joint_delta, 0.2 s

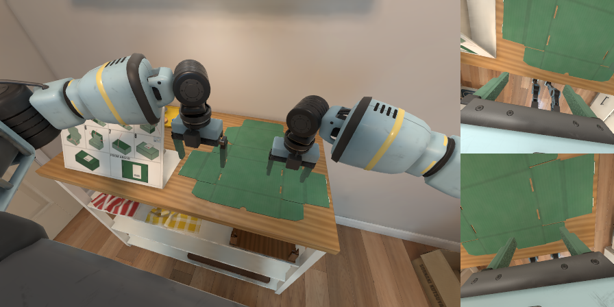R joints 107 17 -90 83 85 -86 66, 532 -50 114, 4 2 -100, 0 -100 -2, 88. L joints 112 41 -86 105 93 -95 65, 472 186 180, -1 1 -100, 0 -100 -1, 110. Torso joints 461. Base. Head 15 44. Camera 159 21 532, 69 19 -70, 26 -97 0

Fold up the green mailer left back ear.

R479423490363478533443496 L499500500500500501500500 B500500500
